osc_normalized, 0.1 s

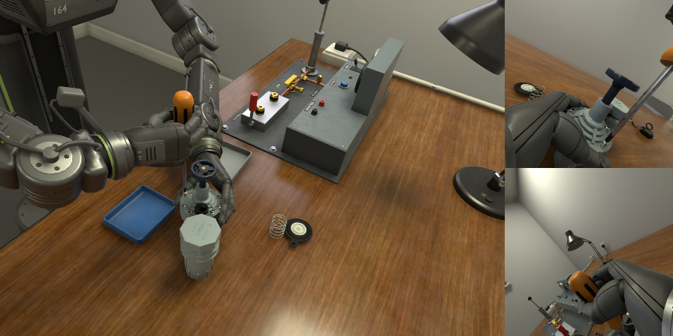R 563 -210 249, -28 95 -12, 96 28 5, 10, tips 14 28 103, 20 51 105, 5 50 105, -8 34 51, -17 33 46. L 601 -223 70, 8 -95 -31, -100 -8 -1, 72, tips 11 1 105, 18 -88 105, 3 -79 106, -10 -79 103, -23 -77 90. Camera 840 -581 566, -29 69 -67, 87 49 12

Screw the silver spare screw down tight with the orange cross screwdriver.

[0.005, 0.002, 0.003, 0.008, -0.004, -0.135, 1.00, 0.000, 0.000, 0.000, 0.000, 0.000, 0.000, 0.000, 0.000, 0.000, 0.000, 0.000, 0.000, -0.001, 0.000, -0.009, 0.000, 0.000, 0.000, 0.000, 0.000, 0.000, -0.40, 0.000, 0.000, 0.000, 0.000, 0.000, 0.000, 0.000, 0.000, 0.000, 0.000, 0.000, 0.000, 0.000, 0.000, 0.000]
